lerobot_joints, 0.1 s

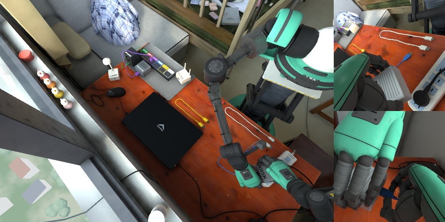R joints 85 35 -83 74 115 -51 -15, 580 -29 96, -30 34 -89, 67 74 6, 4, tips 19 34 107, 18 60 108, 6 45 63, -10 43 56, -22 42 51. L joints 108 11 -116 51 -31 86 75, 537 22 121, -1 1 -100, 72 69 0, 69, tips 16 -10 125, 22 -94 125, 5 -94 125, -11 -94 122, -28 -89 109. Torso joints 212. Base. Camera 785 -310 878, -34 -23 -91, -49 87 -3
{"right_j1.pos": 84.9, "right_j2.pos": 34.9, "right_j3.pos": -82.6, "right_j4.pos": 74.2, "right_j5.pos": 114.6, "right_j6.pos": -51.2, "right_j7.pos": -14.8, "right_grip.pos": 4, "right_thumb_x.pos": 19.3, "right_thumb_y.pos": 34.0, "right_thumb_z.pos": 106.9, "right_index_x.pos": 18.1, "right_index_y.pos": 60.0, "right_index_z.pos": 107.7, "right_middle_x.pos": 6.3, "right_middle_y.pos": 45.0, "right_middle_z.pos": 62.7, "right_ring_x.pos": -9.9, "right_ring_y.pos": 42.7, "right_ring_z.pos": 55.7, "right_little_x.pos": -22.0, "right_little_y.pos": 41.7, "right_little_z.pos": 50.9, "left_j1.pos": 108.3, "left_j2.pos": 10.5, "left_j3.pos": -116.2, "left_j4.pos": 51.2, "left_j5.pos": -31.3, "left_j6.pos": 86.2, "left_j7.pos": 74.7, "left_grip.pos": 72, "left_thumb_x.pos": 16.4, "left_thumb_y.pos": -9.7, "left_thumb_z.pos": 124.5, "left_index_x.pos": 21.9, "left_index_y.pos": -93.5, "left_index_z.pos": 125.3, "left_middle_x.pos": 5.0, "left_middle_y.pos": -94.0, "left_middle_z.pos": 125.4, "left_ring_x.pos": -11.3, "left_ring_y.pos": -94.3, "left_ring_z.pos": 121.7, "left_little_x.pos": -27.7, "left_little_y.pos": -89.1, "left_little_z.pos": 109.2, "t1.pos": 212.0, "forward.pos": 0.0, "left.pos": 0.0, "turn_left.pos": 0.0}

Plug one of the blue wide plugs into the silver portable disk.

{"right_j1.pos": 85.0, "right_j2.pos": 34.7, "right_j3.pos": -82.9, "right_j4.pos": 75.0, "right_j5.pos": 114.4, "right_j6.pos": -51.1, "right_j7.pos": -14.1, "right_grip.pos": 0, "right_thumb_x.pos": 23.5, "right_thumb_y.pos": 62.6, "right_thumb_z.pos": 84.2, "right_index_x.pos": 25.2, "right_index_y.pos": 30.7, "right_index_z.pos": 83.5, "right_middle_x.pos": 6.3, "right_middle_y.pos": 45.0, "right_middle_z.pos": 62.8, "right_ring_x.pos": -10.0, "right_ring_y.pos": 42.5, "right_ring_z.pos": 55.9, "right_little_x.pos": -21.7, "right_little_y.pos": 41.7, "right_little_z.pos": 50.9, "left_j1.pos": 108.3, "left_j2.pos": 10.2, "left_j3.pos": -116.1, "left_j4.pos": 50.8, "left_j5.pos": -31.3, "left_j6.pos": 85.7, "left_j7.pos": 74.7, "left_grip.pos": 56, "left_thumb_x.pos": 18.6, "left_thumb_y.pos": -68.6, "left_thumb_z.pos": 100.5, "left_index_x.pos": 20.4, "left_index_y.pos": -56.9, "left_index_z.pos": 121.5, "left_middle_x.pos": 4.5, "left_middle_y.pos": -73.7, "left_middle_z.pos": 123.2, "left_ring_x.pos": -11.3, "left_ring_y.pos": -85.3, "left_ring_z.pos": 121.7, "left_little_x.pos": -27.7, "left_little_y.pos": -88.9, "left_little_z.pos": 109.3, "t1.pos": 212.0, "forward.pos": 0.0, "left.pos": -0.2, "turn_left.pos": 0.0}
